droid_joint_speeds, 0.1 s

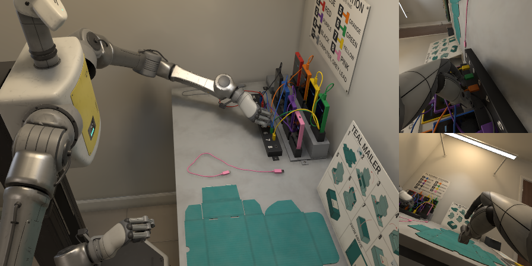R joints -15 69 -69 120 -111 -75 145, 276 -237 100, 84 31 -44, 47 -2 88, 9, tips 17 33 122, 18 68 124, 7 47 81, -11 44 71. L joints 28 49 -42 77 -64 16 48, 736 259 62, 86 4 -51, -6 100 -3, 6, tips 17 -36 123, 18 -68 124, 7 -47 80, -11 -44 71. Torso joints 802. Base. Camera 399 -912 1025, 3 76 -65, 100 -8 -4

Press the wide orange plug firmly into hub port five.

[0.00, 0.00, 0.00, 0.00, 0.00, 0.00, 0.00, 0.91, 0.000, 0.000, 0.000, 0.000, 0.000, 0.000, 0.000, 0.000, 0.000, 0.000, 0.000, 0.000, 0.00, 0.00, 0.00, 0.00, 0.00, 0.00, 0.00, 0.94, 0.000, 0.000, 0.000, -0.001, 0.012, 0.001, 0.000, 0.000, 0.000, 0.000, 0.000, 0.000, 0.000, 0.000, 0.000, 0.00]
